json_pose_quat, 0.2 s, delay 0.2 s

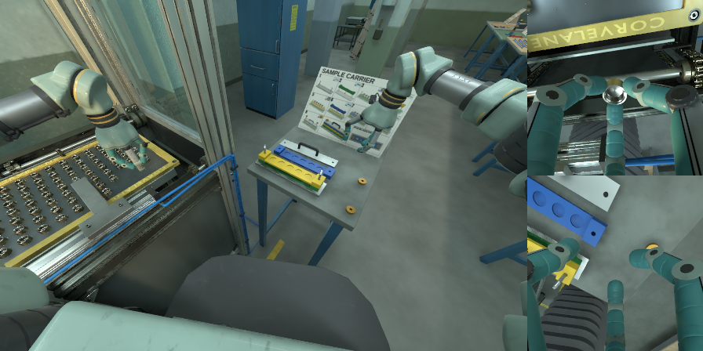R 640 -247 160, 6 13 -99, -48 -86 -14, 48, tips 0 -47 147, 21 12 146, -21 13 146. L 452 464 146, 1 1 -100, 99 -13 1, 20, tips 0 18 146, 16 -9 147, -16 -9 146. Base. Head 8 47. Camera 105 13 532, 67 9 -73, 14 -99 0
{"right": {"position": [0.640, -0.247, 0.160], "rotation": [0.071, -0.965, 0.251, -0.014], "gripper": 0.048, "thumb": [0.000, -0.047, 0.147], "index": [0.021, 0.012, 0.146], "middle": [-0.021, 0.013, 0.146]}, "left": {"position": [0.452, 0.464, 0.146], "rotation": [0.001, -0.753, -0.658, -0.006], "gripper": 0.020, "thumb": [0.000, 0.018, 0.146], "index": [0.016, -0.009, 0.147], "middle": [-0.016, -0.009, 0.146]}, "base": [0.000, 0.000, 0.000], "head": [0.140, 0.821]}

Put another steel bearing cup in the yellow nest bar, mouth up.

{"right": {"position": [0.641, -0.246, 0.160]}, "left": {"position": [0.401, 0.326, 0.169], "rotation": [0.002, -0.856, -0.517, 0.000], "gripper": 0.005, "thumb": [0.000, 0.013, 0.145], "index": [0.010, -0.006, 0.144], "middle": [-0.010, -0.006, 0.144]}, "head": [0.138, 0.821]}
